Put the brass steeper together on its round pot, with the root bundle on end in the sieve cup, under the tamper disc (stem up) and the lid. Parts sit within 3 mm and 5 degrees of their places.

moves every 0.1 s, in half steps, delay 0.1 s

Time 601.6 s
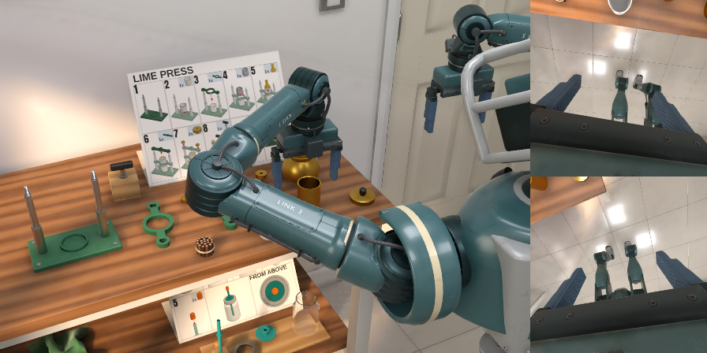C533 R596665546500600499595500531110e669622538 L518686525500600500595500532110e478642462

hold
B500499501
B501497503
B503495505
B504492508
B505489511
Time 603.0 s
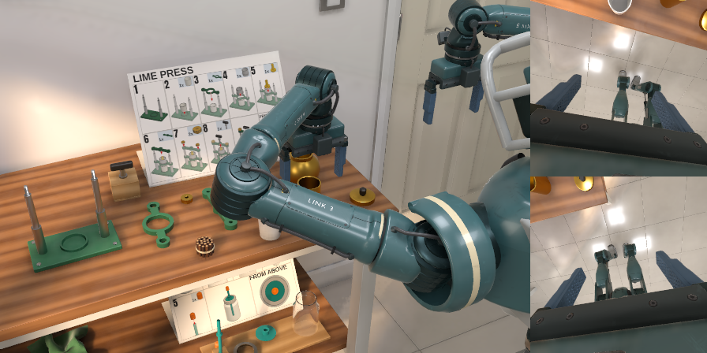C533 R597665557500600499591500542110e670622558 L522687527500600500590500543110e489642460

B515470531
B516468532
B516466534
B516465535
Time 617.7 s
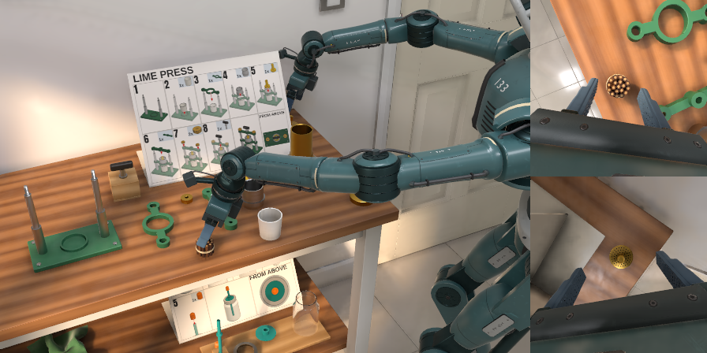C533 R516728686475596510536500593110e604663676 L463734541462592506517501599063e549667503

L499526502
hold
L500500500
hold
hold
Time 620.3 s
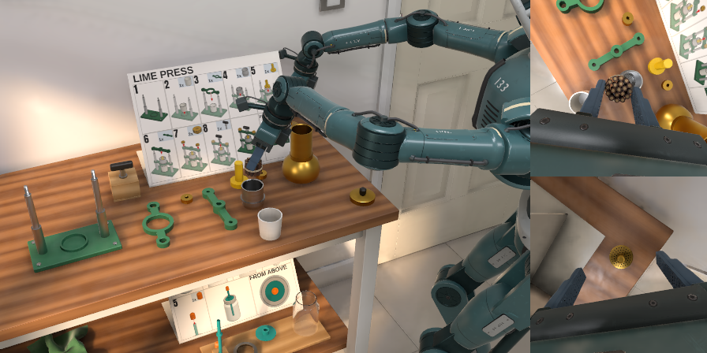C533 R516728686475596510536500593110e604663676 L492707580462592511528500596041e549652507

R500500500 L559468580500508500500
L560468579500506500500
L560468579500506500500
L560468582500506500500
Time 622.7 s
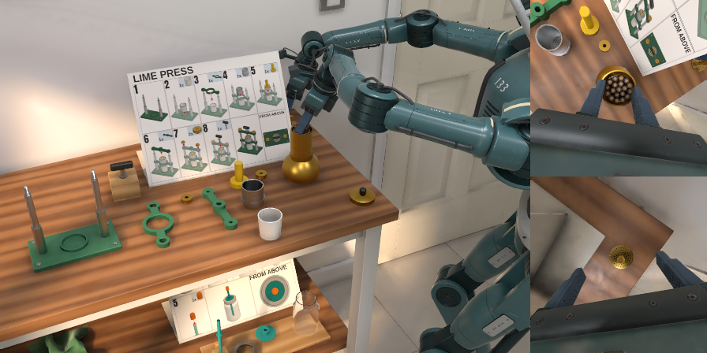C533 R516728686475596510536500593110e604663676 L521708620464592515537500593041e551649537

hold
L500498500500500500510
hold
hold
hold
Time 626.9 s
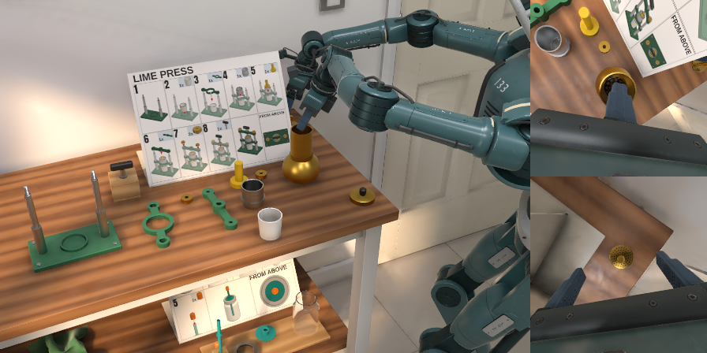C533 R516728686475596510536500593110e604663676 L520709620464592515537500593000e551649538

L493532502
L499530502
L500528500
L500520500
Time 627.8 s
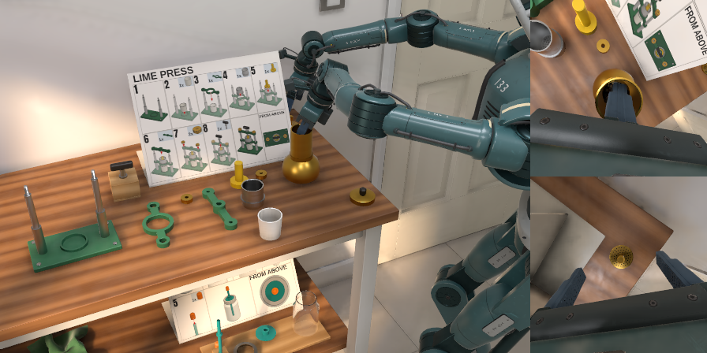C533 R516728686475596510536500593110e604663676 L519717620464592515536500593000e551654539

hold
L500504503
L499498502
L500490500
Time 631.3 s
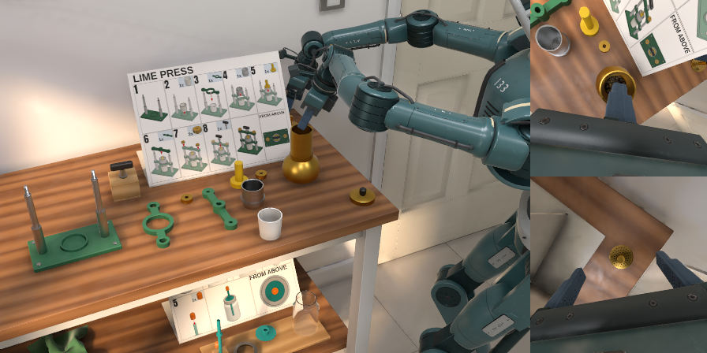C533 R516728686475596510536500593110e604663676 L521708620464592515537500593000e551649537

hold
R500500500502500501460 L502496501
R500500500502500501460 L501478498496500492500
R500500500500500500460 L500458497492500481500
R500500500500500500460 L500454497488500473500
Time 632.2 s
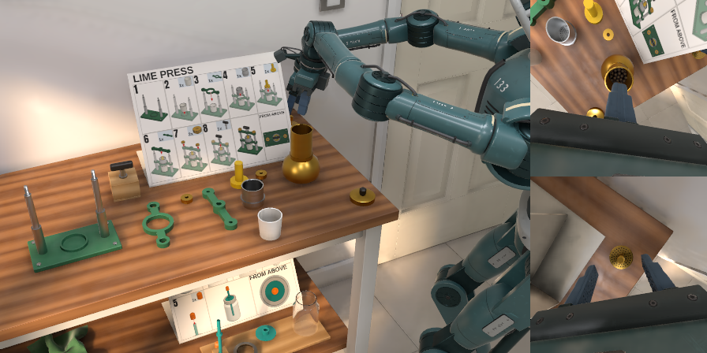C533 R516728686474596511537500593064e604663677 L521696619486599506537500593000e554646545

L500492500498500496500
hold
R500500500
R500504500500498500485 L497498498
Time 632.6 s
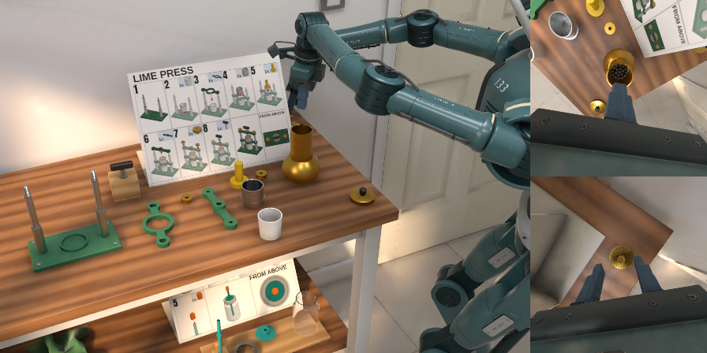C533 R516728686474596511537500593047e604663677 L521693619493600503537500593000e555645549

R500522503 L484490482
R499540504 L469478462
R498544503 L456468447
R498538503 L449462436
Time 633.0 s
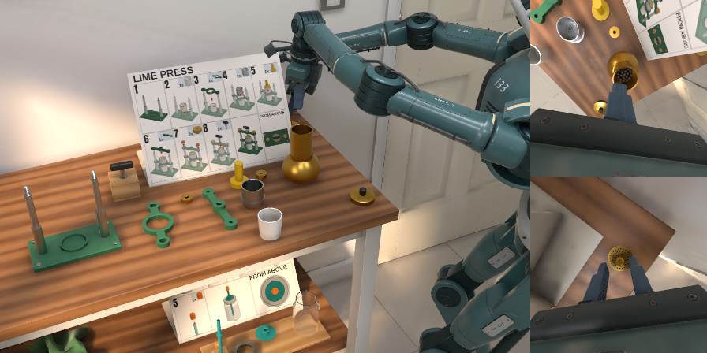C533 R516732686474596510536500593032e604666676 L517691615492600503537500593000e554644546

R500524500 L446460433
R500508500 L447460435
L446460433
L447462435
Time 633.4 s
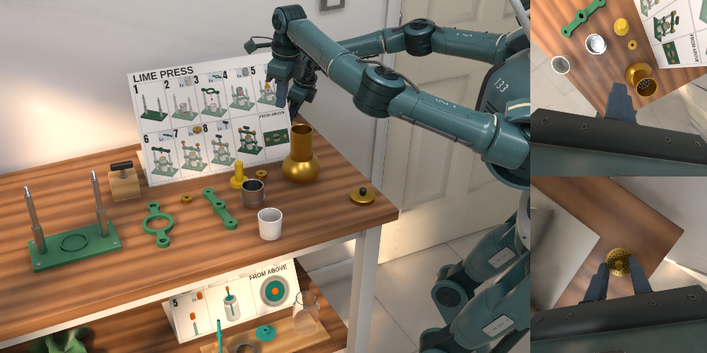C533 R516738687474596510536500593032e603669675 L505682601492600503537500593000e553641539

L457468445
L470476461
L483486479
hold
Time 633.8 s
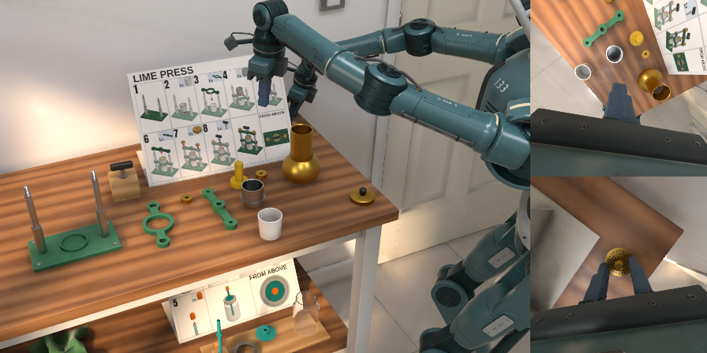C533 R516738687474596510536500593032e603669675 L496675589492600503537500593000e554639537

hold
hold
R500500500500500500468
hold
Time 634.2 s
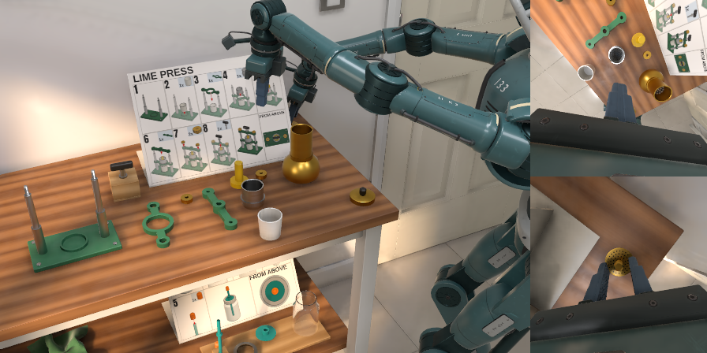C533 R516738687474596510536500593032e603669675 L495674588492600503537500593000e554639538

hold
hold
hold
hold
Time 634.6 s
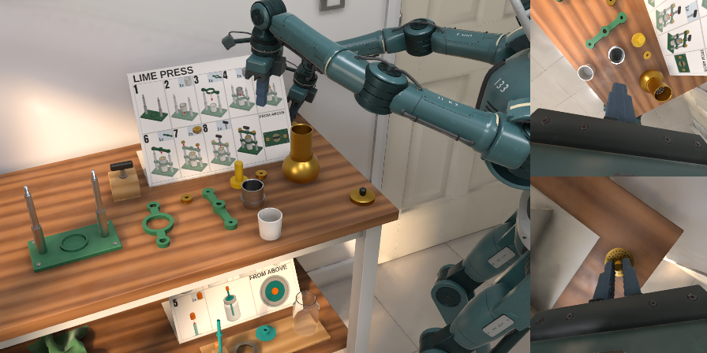C533 R516738687474596510536500593013e603669675 L495674588492600503537500593000e554639538

R501482498
R504450495
R521430483500498500500
R549432465498496499500
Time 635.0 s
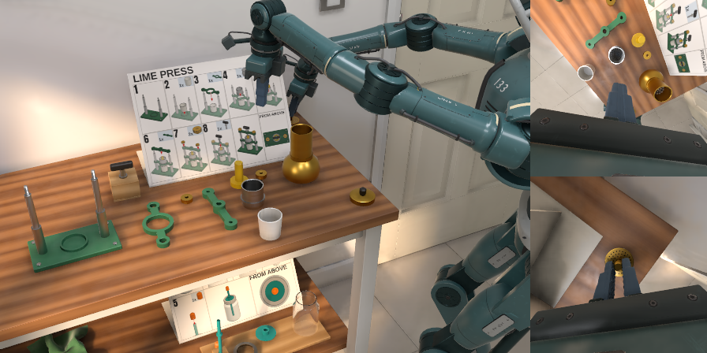C533 R517731686474596510536500593013e604666676 L495675588492600503537500593000e554639538

R569444453498494499500 L500500500
R579456443498494499500
R572460432498492499500
R557456420498492499500
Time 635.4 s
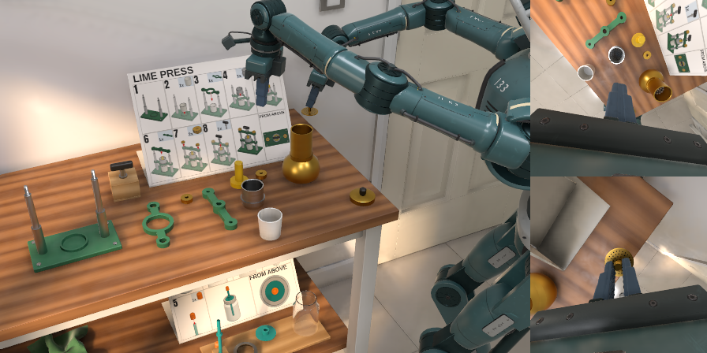C533 R532719675474596509532500595013e616655688 L495675588492600503537500593000e554639538

R534452409498492499500e504462495
R509450402498492499500
R489452402498492499500
R472452403500492500500
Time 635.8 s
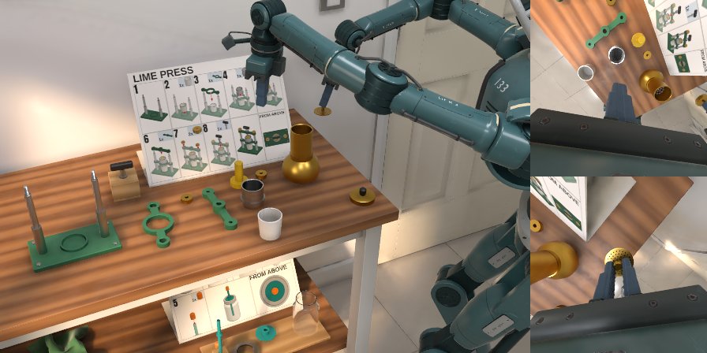C533 R538709655474596507526500597013e618648688 L495675588492600503537500593000e554639538

R461454408500492500500
R456454408500492500500
R454458410500492500500
R453456408499494502500
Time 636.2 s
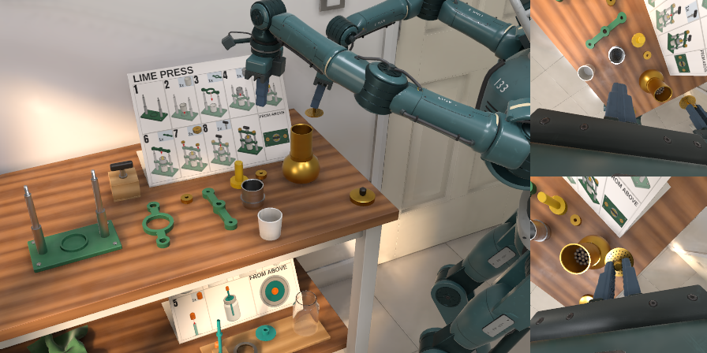C533 R529699635474596506520500598013e607643676 L495675588492600503537500593000e554639538

R462478423499496502500
R473512448
R486528473
R495516491
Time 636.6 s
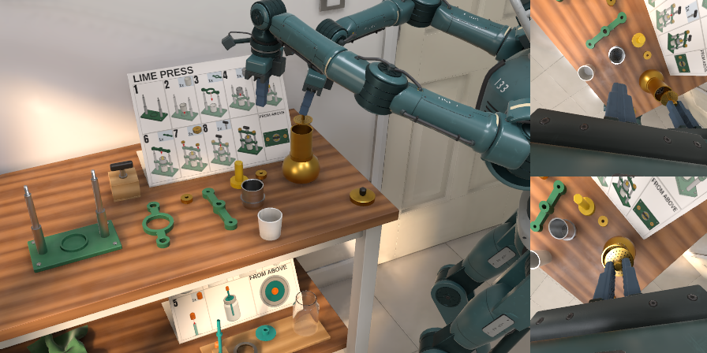C533 R522697620474596505518500598013e598643661 L495675588492600503537500593000e554639538

hold
hold
R498506499
R497512498e497498495
R497518498
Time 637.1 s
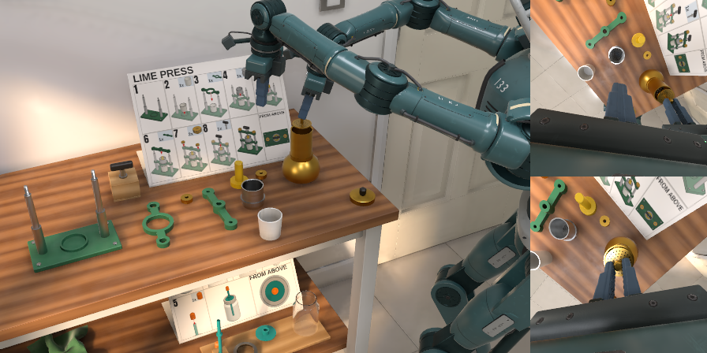C533 R521698619473596504518501598013e597644660 L495675588492600503537500593000e554639538

R498520499
R502526501
R502528501
R500530500
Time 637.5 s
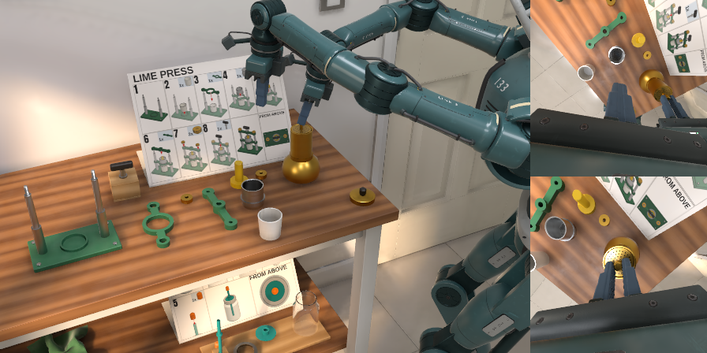C533 R521703619473596504518500598013e596645660 L495675588492600503537500593000e554639538

R500532500
R500530500
R500524500
R500512500
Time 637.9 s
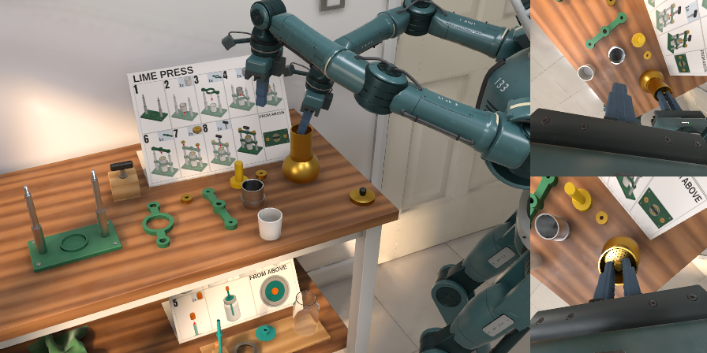C533 R521710619473596504518500598013e596649661 L495675588492600503537500593000e554639538

hold
R500506500
hold
R500500500500500500500
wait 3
R500500500500500500510
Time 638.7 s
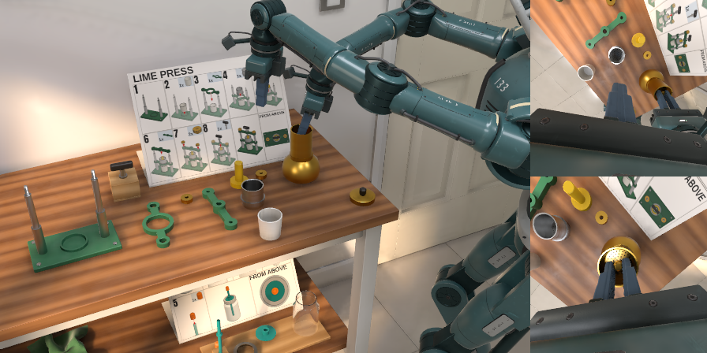C533 R521711619473596505518500598013e596649661 L495675588492600503537500593000e554639538

R500500500500500500506
hold
R500480500
R501456498
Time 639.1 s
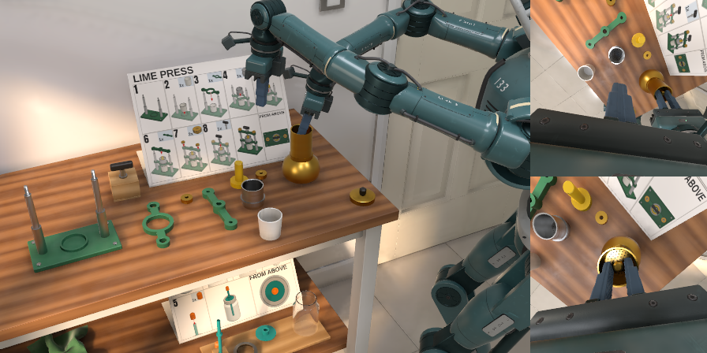C533 R521711619473596505518500598019e596649661 L495675588492600503537500593000e554639538

R521454486501498498500
R545472469500494497500
R561500456498490499500
R570526451500488497500
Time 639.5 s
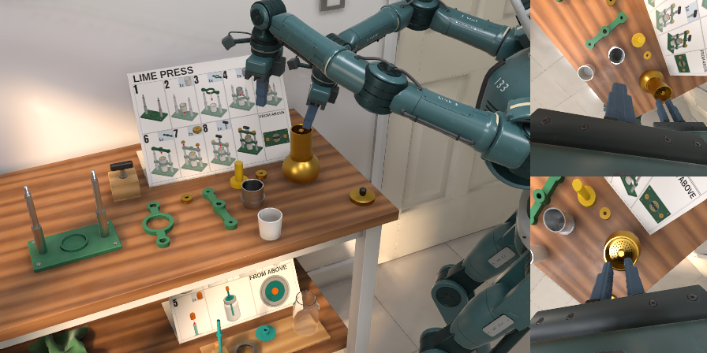C533 R526703616473596504516500599019e597644662 L495675588492600503537500593000e554639538

R574538449500488497500
R575540448500486497500
R574540449500486497500
R574540446498488496500e495502491
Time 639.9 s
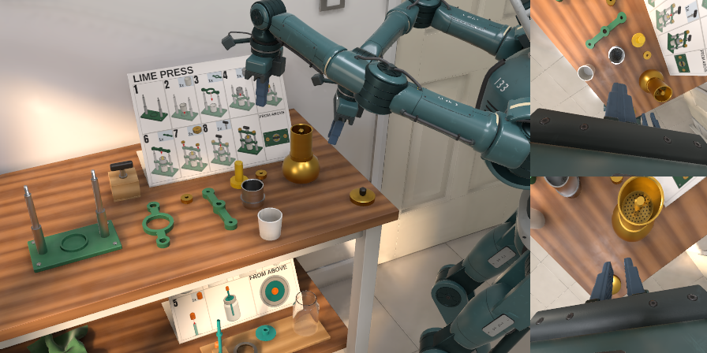C533 R541710605474597502506500600019e598644664 L495675588492600503537500593000e554639538

R570544451498490496500
R566552453500492497500
R546554468501494498500
R524552483
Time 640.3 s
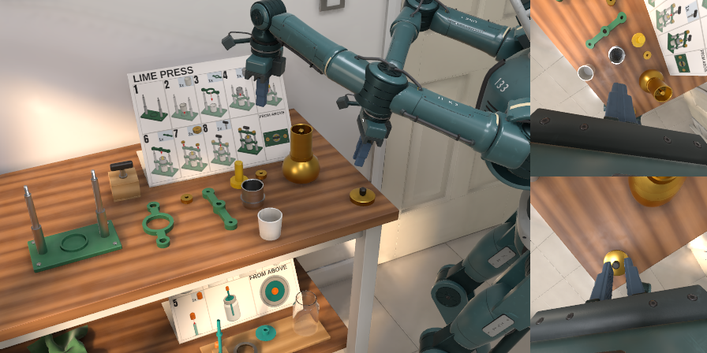C533 R557720594476597500499500600019e597646661 L495675588492600503537500593000e554639538

R509534495
R503512500
hold
hold
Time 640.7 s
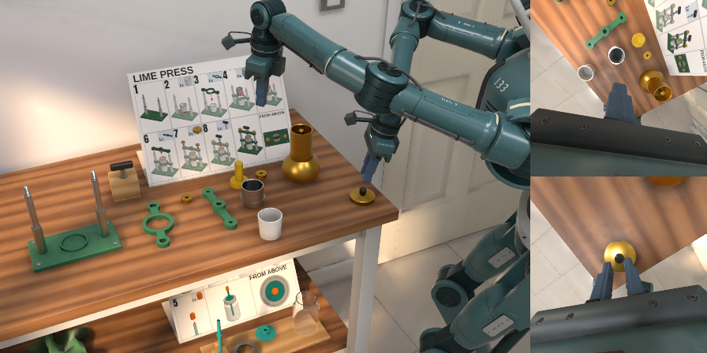C533 R560727592476597500497499600019e595650659 L495675588492600503537500593000e554639538

R498512499498500499518
R498522499
R498528499
R497526500
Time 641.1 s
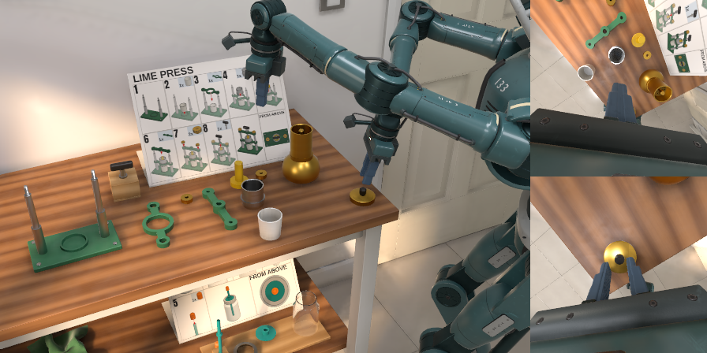C533 R560730592477597499497500600030e595652659 L495675588492600503537500593000e554639538

R499526502
R500526500
R498524499
R498522499
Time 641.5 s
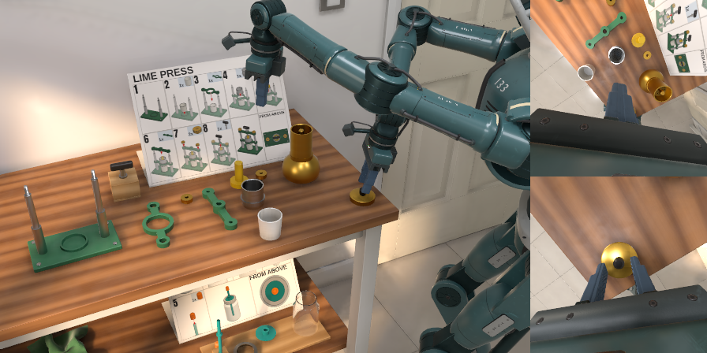C533 R560735592477597499497500600037e594655659 L495675588492600503537500593000e554639538

R500514500
hold
hold
R500500500500500500463
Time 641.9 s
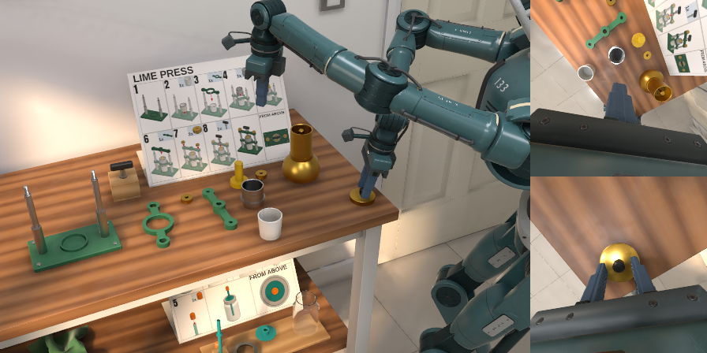C533 R559739592477597499497500600037e593657658 L495675588492600503537500593000e554639538

hold
hold
hold
hold
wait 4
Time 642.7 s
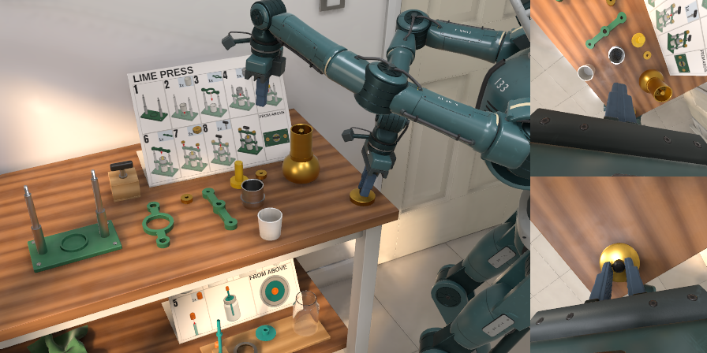C533 R559739592477597499497500600018e593657658 L495675588492600503537500593000e554639538

hold
R500496500
R500472500
R499442502
R495418503
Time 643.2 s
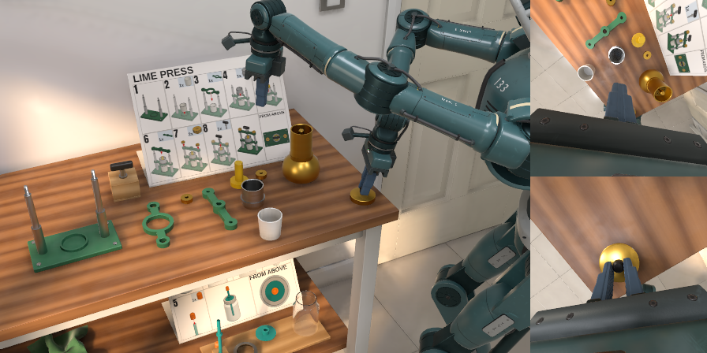C533 R559736592477597499497500600017e594656658 L495675588492600503537500593000e554639538

R488408508
R478408515
R464414525502500501500
R451424535
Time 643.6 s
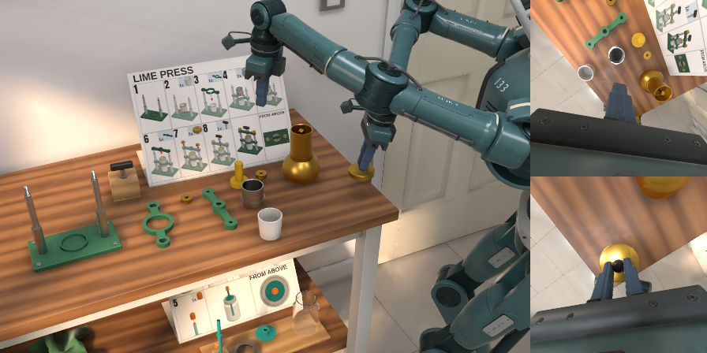C533 R557717594477597499497500600017e597646661 L495675588492600503537500593000e554639538

R442434541
R433446546
R427454549
R428458552500502503500e501492498
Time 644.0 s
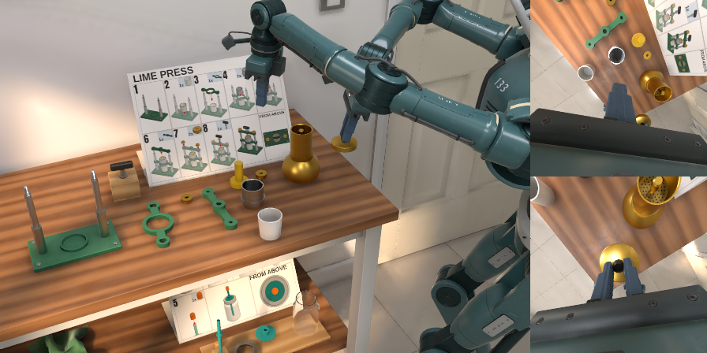C533 R545703602477597499497500600017e599642664 L495675588492600503537500593000e554639538

R429460551e496494492
R428460552e491498485
R430470549e488502480
R448498536502500501500
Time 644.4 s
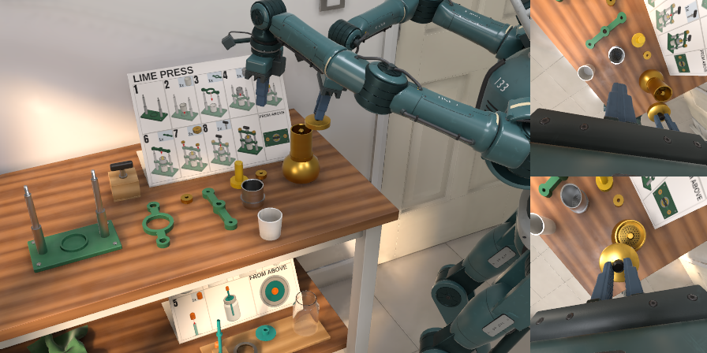C533 R529694614476597499497500600017e599641663 L495674588492600503537500593000e554639538

R471526520
R488524508
hold
R500500500
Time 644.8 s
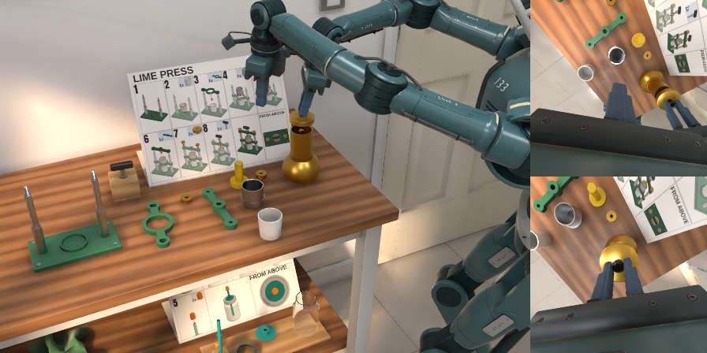C533 R521696619476597499497500600017e597643660 L495675588492600503537500593000e554639538

hold
R500502500
R500512500
R500522500
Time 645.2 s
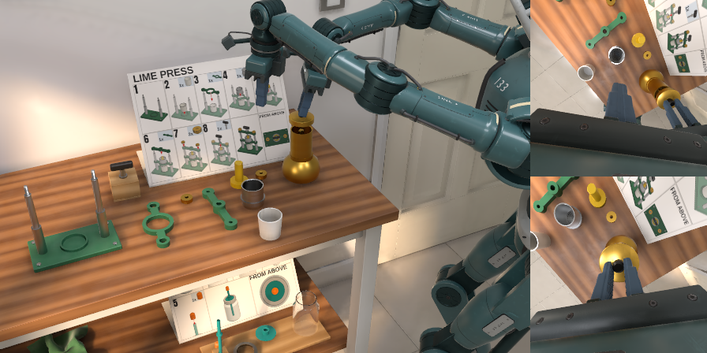C533 R521696619475597500497500600017e597644660 L495675588492600503537500593000e554639538

R500524500
R501524498
R501522498
R500522500
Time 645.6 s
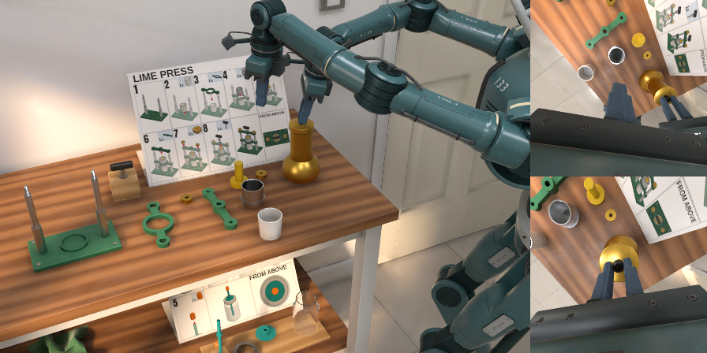C533 R521702619476597500497500600017e596646661 L495675588492600503537500593000e554639538

R500520500
R500518500
hold
hold
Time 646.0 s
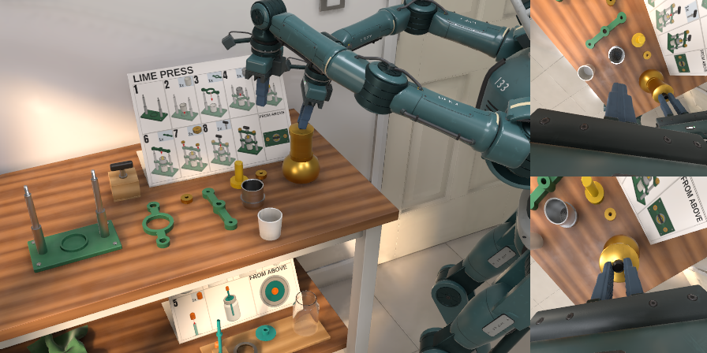C533 R521705619475597499498500600017e596648661 L495674588492600503537500593000e554639538

hold
R500508500501500498540
R500506500501500498540
R500506500500500497540
R500494500500500500540
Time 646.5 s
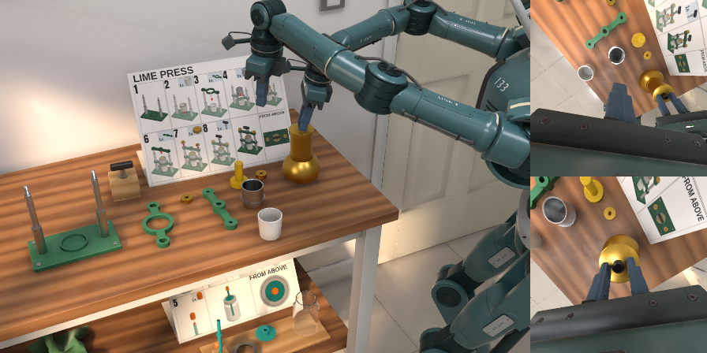C533 R521706619476597500497500600031e596648661 L495675588492600503537500593000e554639538

R502470501500500500540
R504448501500500500540
R524434502500500500540
R549432503500500500540
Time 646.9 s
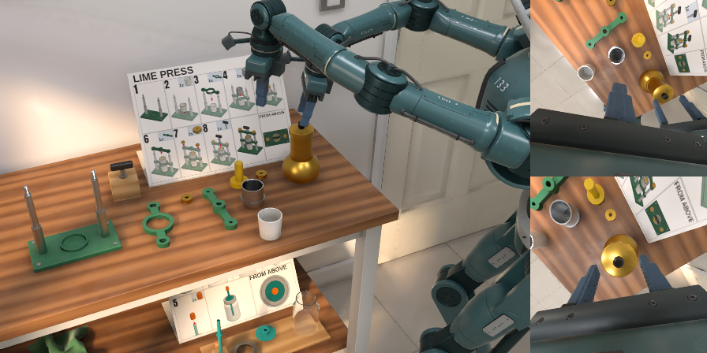C533 R522698619476597500497500600067e597645661 L495675588492600503537500593000e554639538

R570444505500500500539
R583462505
R576476504
R556486504e532480528
